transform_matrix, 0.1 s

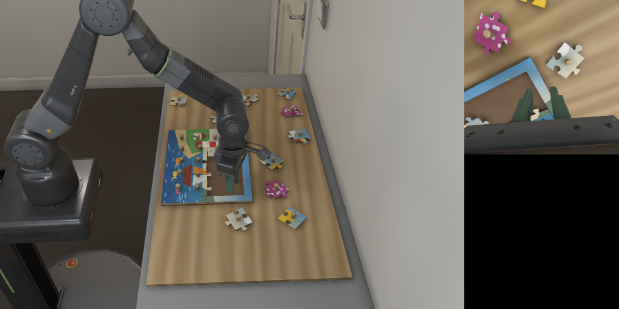R 567 -61 91, 0 1 -100, -39 -92 -1, 27. Base. Camera 521 -913 975, 4 74 -67, 100 -6 -1
matrix: 0.920 -0.392 0.001 0.567 -0.392 -0.920 0.008 -0.061 -0.003 -0.008 -1.000 0.091; gripper: 0.027
base: 0.000 0.000 0.000

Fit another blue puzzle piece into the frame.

matrix: 0.972 -0.235 -0.003 0.576 -0.235 -0.972 0.000 -0.107 -0.003 0.001 -1.000 0.088
